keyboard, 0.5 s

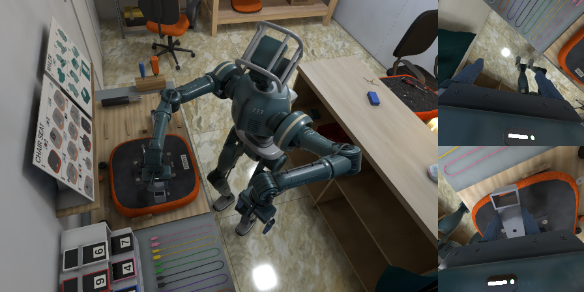R -181 1072 615, 1 100 0, -99 1 -16, 44. L 178 892 405, 0 100 0, -66 0 75, 110. Base. Camera 1277, 6 78 62, 100 -7 0

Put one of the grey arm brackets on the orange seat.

R> d6 f60 s17 q6 x10
